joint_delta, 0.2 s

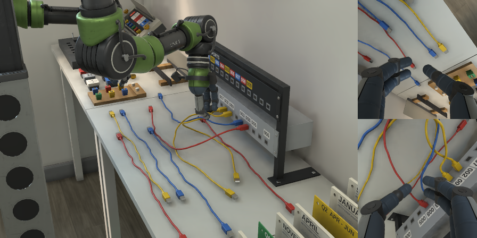R joints -31 -2 94 -11 -111 -14, 412 -45 942, 29 15 -94, 65 69 31, 18, tips 0 -18 146, 12 17 147, -12 17 147. L joints -5 -37 119 -31 -96 -41, 236 273 951, 28 4 -96, -61 78 -15, 18, tips 0 18 146, 12 -17 146, -12 -17 147. Torso joints 840. Base. Camera -115 -1194 1527, 32 84 -43, 93 -37 -3

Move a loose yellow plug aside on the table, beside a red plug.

R546479521534498558501t500500500i500500500m500500500 L500500500500500500499t500501500i500500500m500500500 B500500500
